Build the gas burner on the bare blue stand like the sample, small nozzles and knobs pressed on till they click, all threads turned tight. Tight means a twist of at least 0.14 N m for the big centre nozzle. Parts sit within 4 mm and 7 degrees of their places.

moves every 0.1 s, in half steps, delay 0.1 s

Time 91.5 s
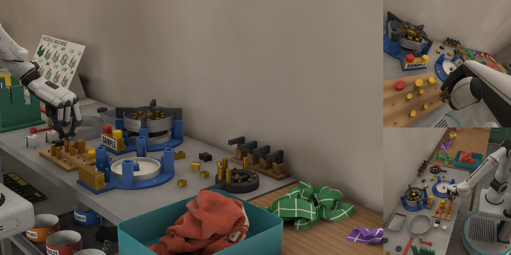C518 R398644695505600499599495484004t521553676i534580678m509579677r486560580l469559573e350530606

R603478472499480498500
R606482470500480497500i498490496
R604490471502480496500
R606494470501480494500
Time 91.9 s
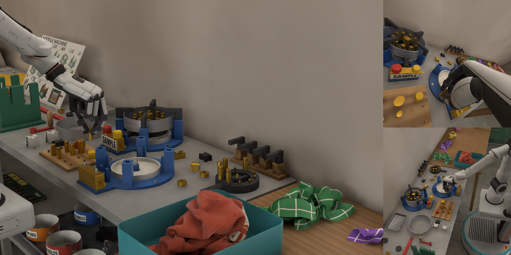C518 R420641689504600500600496499004t521553676i534579678m509579678r486561580l469559573e349530600

R606498470499480496500
R606498470502480496500
R606498470502480496500
R606498470501480494500
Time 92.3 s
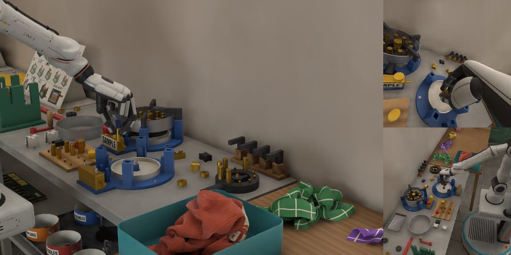C518 R443641683503600501599496515004t521553676i534579678m509579678r486561580l469559573e349530602

R607498471501480494500
R603500472500480497500
R598500473500480497500
R594498473502482496500
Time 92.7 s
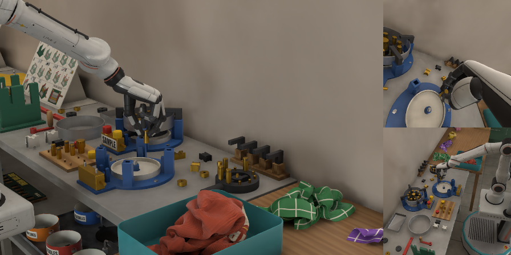C518 R465641678503600501595496530004t521553676i534579678m509579678r486561580l469559573e358531608

R589498474502484496500
R585498475502484496500
R583500476500484497500
R583500476500484497500
